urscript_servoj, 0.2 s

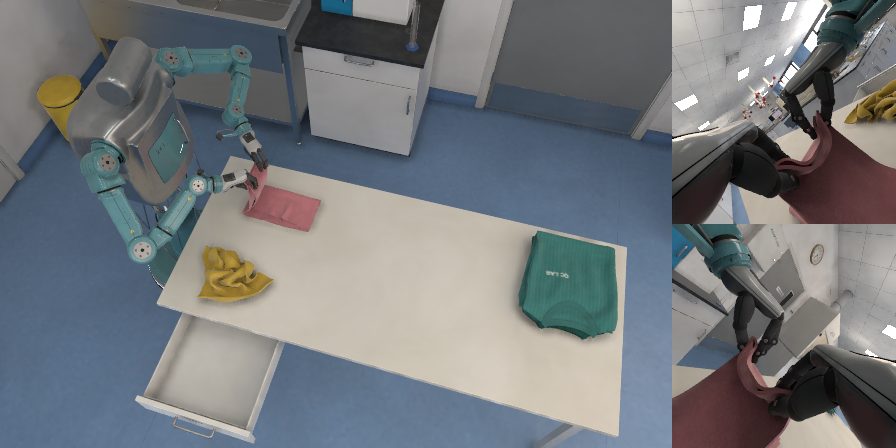R joints 41 36 -61 127 8 -53 46, 456 -20 994, 40 30 -86, 69 52 50, 1, tips 14 34 126, 21 51 125, 5 50 127. L joints 56 51 -77 130 3 -46 64, 456 67 994, 41 -30 -86, -69 51 -51, 0, tips 16 -36 126, 21 -51 126, 2 -51 125. Torso joints 349. Base. Camera 1157 -1057 2678, -18 49 -85, 95 30 -3
servoj([0.7220, 0.6368, -1.0642, 2.2203, 0.1330, -0.9306, 0.7972]) # right
rq_move(252) # right
set_thumb([0.014, 0.034, 0.126]) # right
set_index([0.021, 0.051, 0.125]) # right
set_middle([0.005, 0.050, 0.127]) # right
servoj([0.9792, 0.8824, -1.3502, 2.2698, 0.0604, -0.7987, 1.1145]) # left
rq_move(254) # left
set_thumb([0.016, -0.036, 0.126]) # left
set_index([0.021, -0.051, 0.126]) # left
set_middle([0.002, -0.051, 0.125]) # left
set_torso([0.349])
set_base([0.000, 0.000, 0.0000])

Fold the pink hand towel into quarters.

servoj([0.7206, 0.6383, -1.0622, 2.2184, 0.1295, -0.9303, 0.7979]) # right
rq_move(255) # right
set_thumb([0.020, 0.076, 0.106]) # right
set_index([0.019, 0.028, 0.113]) # right
set_middle([0.005, 0.035, 0.118]) # right
servoj([0.9763, 0.8847, -1.3492, 2.2684, 0.0578, -0.8032, 1.1165]) # left
rq_move(255) # left
set_thumb([0.020, -0.075, 0.106]) # left
set_index([0.018, -0.026, 0.113]) # left
set_middle([0.005, -0.040, 0.119]) # left
